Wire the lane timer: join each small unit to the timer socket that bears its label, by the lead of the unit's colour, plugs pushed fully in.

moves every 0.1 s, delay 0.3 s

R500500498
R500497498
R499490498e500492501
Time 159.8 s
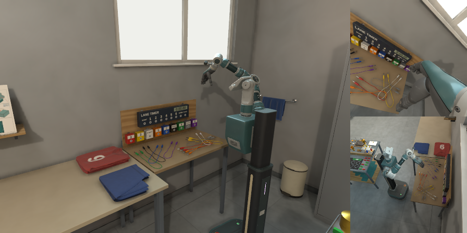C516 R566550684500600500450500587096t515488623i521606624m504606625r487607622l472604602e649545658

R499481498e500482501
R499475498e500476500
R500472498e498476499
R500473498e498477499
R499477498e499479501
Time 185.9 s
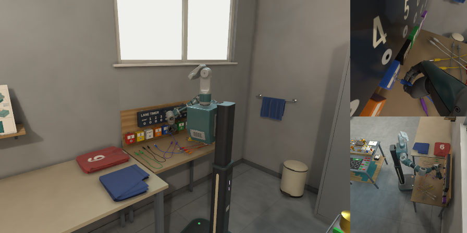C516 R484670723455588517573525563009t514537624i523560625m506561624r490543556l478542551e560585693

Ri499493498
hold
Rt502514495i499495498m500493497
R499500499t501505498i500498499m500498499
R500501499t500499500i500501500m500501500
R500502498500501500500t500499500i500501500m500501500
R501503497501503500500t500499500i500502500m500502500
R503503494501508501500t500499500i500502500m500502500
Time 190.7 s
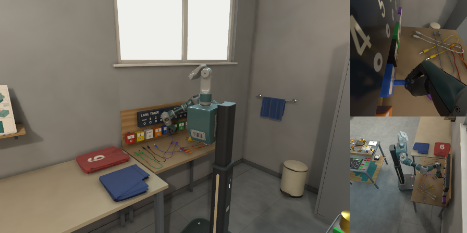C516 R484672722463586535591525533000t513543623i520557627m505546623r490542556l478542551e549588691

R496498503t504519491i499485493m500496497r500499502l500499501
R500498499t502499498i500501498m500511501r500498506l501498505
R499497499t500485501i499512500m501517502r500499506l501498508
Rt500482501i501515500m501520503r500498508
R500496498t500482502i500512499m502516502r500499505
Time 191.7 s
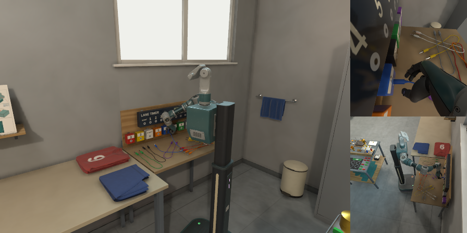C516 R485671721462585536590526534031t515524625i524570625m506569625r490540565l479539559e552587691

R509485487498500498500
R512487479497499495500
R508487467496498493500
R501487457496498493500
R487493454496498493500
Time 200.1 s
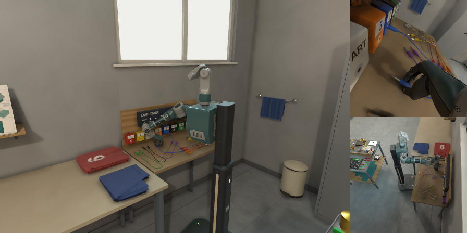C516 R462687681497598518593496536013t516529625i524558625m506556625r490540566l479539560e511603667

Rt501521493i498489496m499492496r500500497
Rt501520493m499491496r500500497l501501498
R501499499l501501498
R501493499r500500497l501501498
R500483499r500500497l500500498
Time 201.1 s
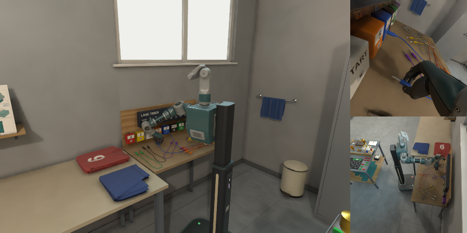C516 R462679681495598520593497536010t516533625i523557626m506557625r491540558l479540553e512597670

R510450498512498511500t502515495
R513451498512498511500r499501499e521464512
R515452500512498511500t502516495r500502499e523466511
R518453502511498511500t502514495e527468511
R520454506511498512500
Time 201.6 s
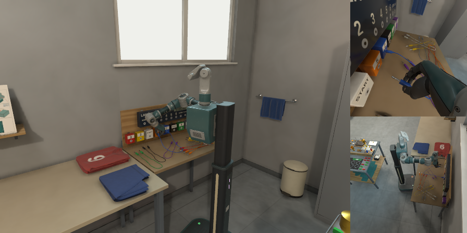C516 R465656681476589538592508539009t516533625i524557626m506557625r490542557l478542551e522580677

R520456510512497512500
R515460519512497511500
R509466526511497511500
R501477528510498510500
R496488524508498507500
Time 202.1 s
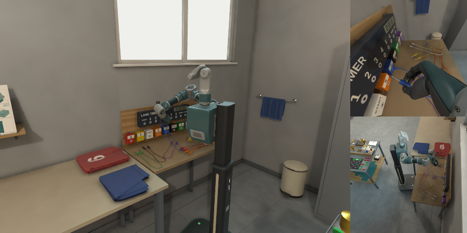C516 R474632687456573553587518546010t516532624i524557626m506557625r490543556l478542551e538565683

R493500513501497503500t502516495
R494509503494495498500t502515496
R495513499489493495500
R496513499486492493500i498492497
R496513499485492492500
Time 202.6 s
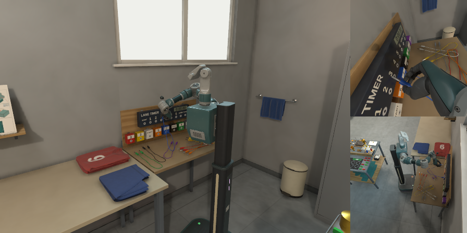C516 R472627697447565554582523552010t516532624i524557626m506557625r490543556l478542551e545564685

R495513499485492491500
R494514500486491491500
R494514500486491491500
R495513499488493492500
R496511498491494493500
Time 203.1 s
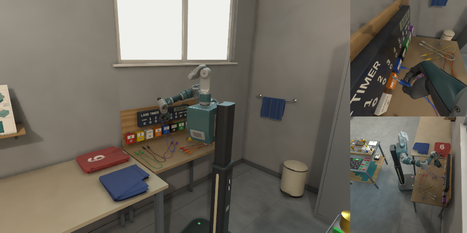C516 R469635697452583527577525558010t516532625i523557626m506557625r490543556l478542551e547567687

R498506498495497496500
R500501498498499499500e498498499
hold
hold
hold
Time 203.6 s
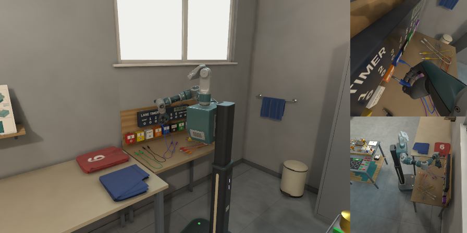C516 R468640696459591511575526561010t516532625i523557626m506557625r490543556l478542551e546569687

hold
R496497505498498498500
R493494510495496495500
R492493512493495494500
R493494510494495495500t503514496m500495498
R495495507496497497500
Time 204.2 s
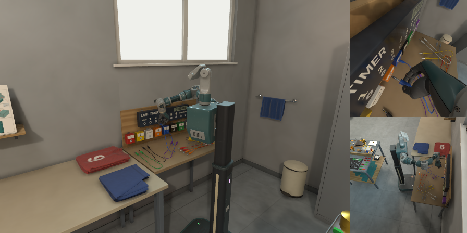C516 R466639698462592508574526562010t516532625i523557626m506557625r490543556l478542551e544569686

R497497504499499499500
R497499502
R497500502
hold
hold
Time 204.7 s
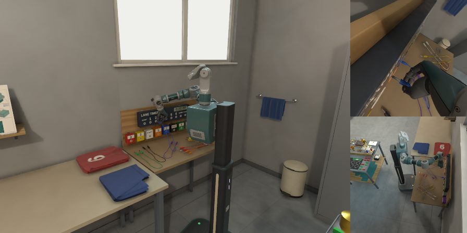C516 R464638702466594500573526564010t516532625i523557626m507557625r490543556l478542551e542569686

hold
R500499500
R499499502501500501500
R498499503
R497499503502501501500
R497499502502501501500
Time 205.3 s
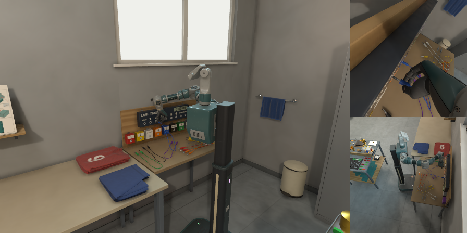C516 R463638703466594501573526564010t516532625i523557626m507557625r490543556l478542551e541569686

R497499502
R498498502501500501500t503516495i498490496m499494498
R498499501t504518494i498489495m499493497
R499499500t504520493
Ri498489495
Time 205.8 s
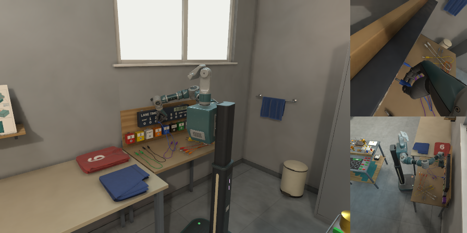C516 R462638705465594503573525564010t516532625i523557626m507557625r490543556l478542551e541570685

hold
hold
R499500499t502510497i499494498m500496498
R499501498t500499500i501500500m500499500
R499501497501501500500i500501500m500501500
R500501496501503500500t500499500i500502500m500502500
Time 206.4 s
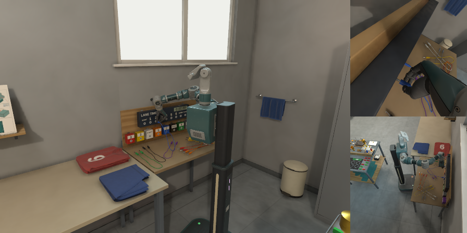C516 R461638705464593503572526564009t516532625i523556625m506557625r490543556l478542551e540570685

R502502493503508502500t500499500i499502500m500503500
R505502489505513503500t500498500i500503500m500503500
R506500489505514503500t500496500i500504500m500504500
R504499491505513502500t500498500i500504500m500504500r500499502l500499502
R504499493504511502500t500500499i500503500r500498504
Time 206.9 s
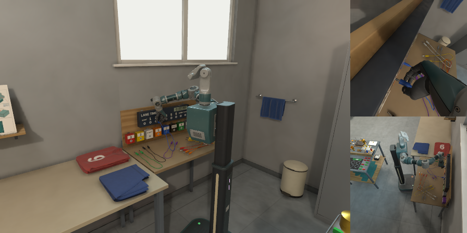C516 R462639703463592511578525557015t516530625i523559625m506560625r490543556l478542551e539570685

R504500493504511502500r500497505l500498505
R504500493504513503500t500502500r500499506l500499503
R503500492505513503500
R502500494503509502500r500500504l501500502
hold
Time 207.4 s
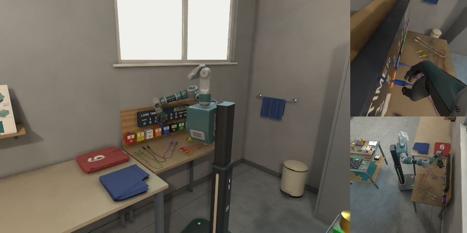C516 R464639701463589526588525540020t516529624i523563625m506564625r490540561l478540556e537570684

Rt499500500r500500502
Rr500500501l500500502
R500499498t499504500i501498500m500498500
R501499497t500506500i501496500m500495500
Ri500496500
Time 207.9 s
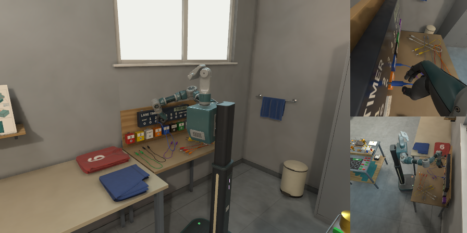C516 R465639700463588531591526533019t515530625i523563625m506564625r490540566l479539558e536570684

R501498498t500506500i500495500m500495500
Rt500505500i500495500m500495500
Rt500505500i500495500m500495500
Rt500501499i500495500m500495500
R500500499t500500499i500495500m500494500
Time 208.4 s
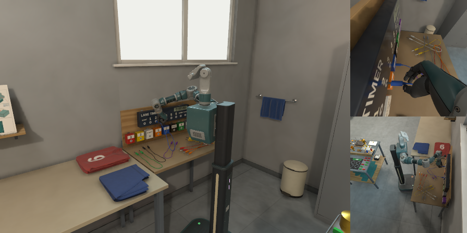C516 R465639699463588531591526534006t515536625i524558625m506558625r490540566l479540559e536570684

R499500500i500495500m500494499
R498500501i500494499m500493499
R497499502t501503500i499499500m500498499
R495499504t502516495i498494497m499493496r500500499l500500499
R493499505t504529488i496488494m498487492r500500497l500500498
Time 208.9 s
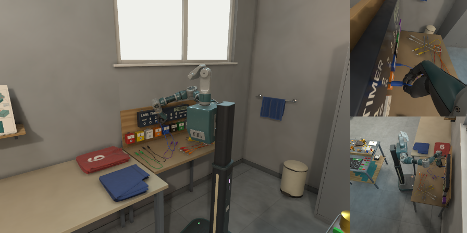C516 R465639700464588531591526534002t514535625i525551626m507552626r490540566l479540559e536570683

R492500506t506536483i495483492m498483490
R492499506t506534483r500500497l501501498
R492499506r500500497l501501498
R492499506l501501498
R493500506r500500497l500500498
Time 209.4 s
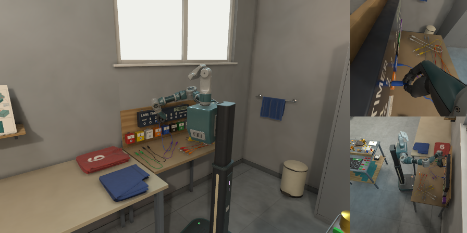C516 R463638702464588531591526533000t513538624i524551626m507551625r490540563l479540557e534571683

R492500507i495481491r500500497l500500498
hold
Ri495481491r500501497l500501498
hold
hold
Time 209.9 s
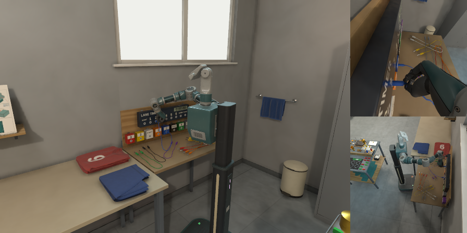C516 R462638703464588531591525533000t512540623i522553626m506548624r490540559l479541554e533571682

Rr499501499l500501498
hold
R493500506t507531485i494482492l500500499
R497500502t505521490i496489495m499494495r500500502l500499501
R501499498t504502498i499505500m500509500r500499506l501498505
R501499497t503487501i500514500m500516501l501497506
Rt503484501i501515500m501520501l501498506
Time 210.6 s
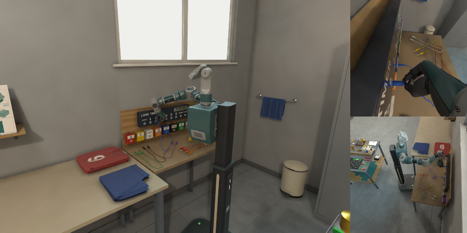C516 R462638703464588531591525533000t512540623i524553626m506548624r490542556l478542551e533571682

R502497497t502483502i500515499m501517501r500500502l500499504
R504495496t500493500i500506499m501508500r500500502l500500502
R504492495t499499500i499501499m500501500r500500502l500500502
R504489494i500498500m500498500r500500502
R505486493t500501500r500500502
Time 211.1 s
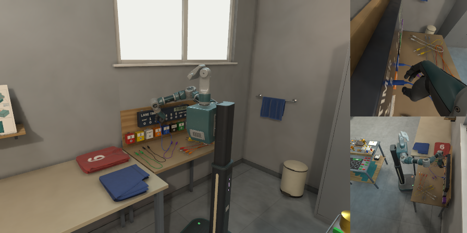C516 R462638702463588531591526534030t516524624i524569625m506570625r490541563l479539558e535570683

R507484492
R510482489500500499500m500499500e506488499
R511480484500500497500
R513475476500500497500
R513472468501499497500
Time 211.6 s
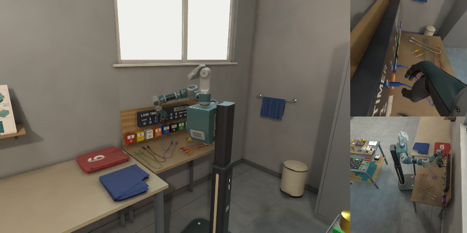C516 R465632699463588531591526534029t515525624i524568625m506569625r490541566l478539560e538566683

R508476461501499497500e496475488
R498486457501499497500e484478483
R485504461500499497500e472493483
R475521469500499497500
R472533479500499497500
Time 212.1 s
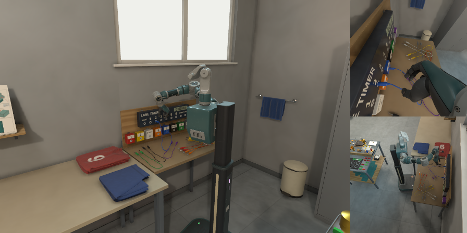C516 R471620685467589532591521535028t515525624i524568625m506568625r490541566l478539560e537555678

R473537484501499497500
R475540488501499498500
R477541489501499498500
R480543491501499498500
R481544493501499498500
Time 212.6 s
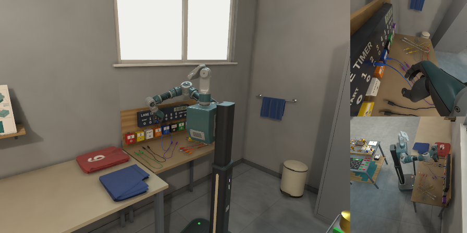C516 R458633672472590532592516536028t515525624i524568625m506568625r490541566l478539560e519564670

R483546494501499498500
R485546495501499498500
R488547495500498497500
R490545496
R493538496501499498500
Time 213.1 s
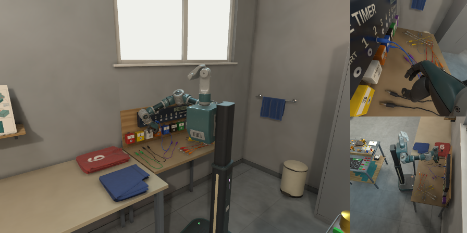C516 R448657669475591533592511538028t515525624i524568625m506568625r490541566l478539560e506581662

R495529497
R498516497
hold
hold
hold
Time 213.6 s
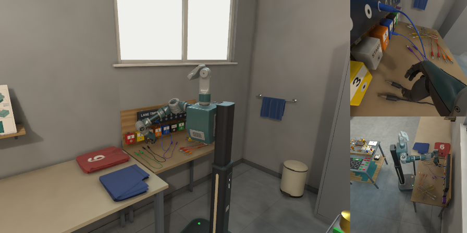C516 R444677668479592533592507539028t515525624i524568625m506568625r490541566l478539560e500594656

hold
hold
hold
R498505506
R496510513
R495515516500499499500e500521496
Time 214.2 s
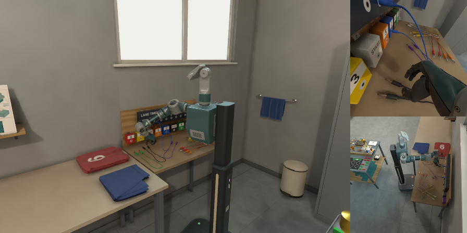C516 R444677668478592533592507540028t515525624i524568625m506568625r490541566l478539560e500594656

R496516513e501525496
R498517508e502526496
R499515504e501521495
R500511500e501516496
R501506499e501512498
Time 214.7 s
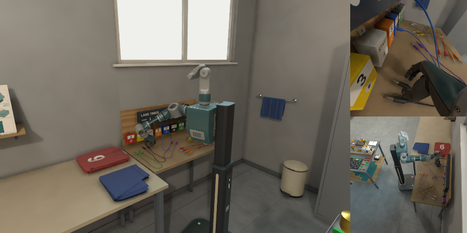C516 R441684675479592533591507540028t515525624i524568625m506568625r490541566l478539560e501603654

Rm500501501
hold
Rm499502502
hold
Rm499503503
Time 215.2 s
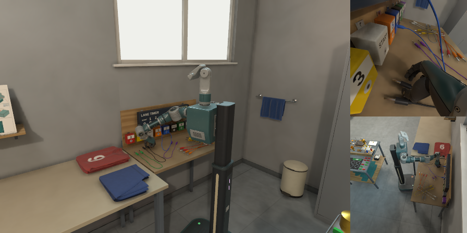C516 R442686675479592534591506540027t515525624i524568625m506567624r490541566l478539560e501608654

hold
Rt500502500i500498500m500501502
R500502497t500504500i500495500m500497501
R500501498500501501500
R500501498t500504500i500495500
Rt500504500i500496500m500496501
hold
R501502497t500499500i499500500m500501500
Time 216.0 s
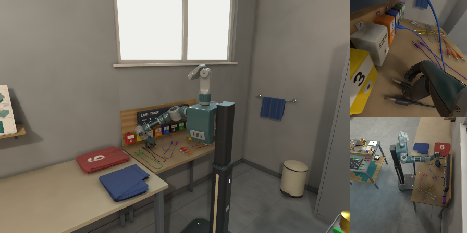C516 R442686675479592534592506539020t515529624i524563625m506564624r490541566l478539560e501608654

R503502496t500505499i499497499m500499499l500500499
R506501494499500499500t501512496i499494498m500496498r500500497l501500497
R510500493494500496500t501519494i499490497m499493498
R511500493490500492500m499493498r500500497
R510501494488500490500t500512496i499493498m499494498r500500497l501501497
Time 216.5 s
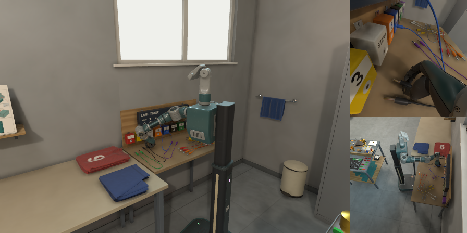C516 R442687675479592533592506540010t516534623i523559625m506560623r490541565l478539559e502607655

R508503494488500490500t501514496m500493497
R506503495491500493500t501514495r500500497
Rt500513496r500501497l500500498
Rt500511496i499495498m500494497l500500498
Rt500509497m500495498r500501497l500500498
